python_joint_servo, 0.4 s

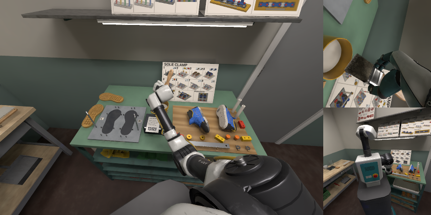R joints 26 8 91 -15 -57 -44, 615 -382 178, 36 -74 -57, 90 44 0, 45, tips 15 16 124, 24 76 125, 7 76 125, -10 43 56, -22 41 51. Torso joints 415. Base. Head -30 45. Camera 66 -44 670, 61 -35 -71, -50 -87 0
arm.servo_j([0.448, 0.140, 1.586, -0.269, -0.994, -0.770])
arm.gripper.move(0.045)
arm.move_thumb(0.015, 0.016, 0.124)
arm.move_index(0.024, 0.076, 0.125)
arm.move_middle(0.007, 0.076, 0.125)
arm.move_ring(-0.010, 0.043, 0.056)
arm.move_little(-0.022, 0.041, 0.051)
torso.move(0.415)
base.move(0.000, 0.000, 0.000)
head.move(-0.524, 0.785)

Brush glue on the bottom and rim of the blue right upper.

arm.servo_j([0.427, 0.136, 1.571, -0.286, -0.955, -0.754])
arm.gripper.move(0.031)
arm.move_thumb(0.017, 0.047, 0.116)
arm.move_index(0.022, 0.060, 0.122)
arm.move_middle(0.006, 0.060, 0.121)
head.move(-0.522, 0.784)
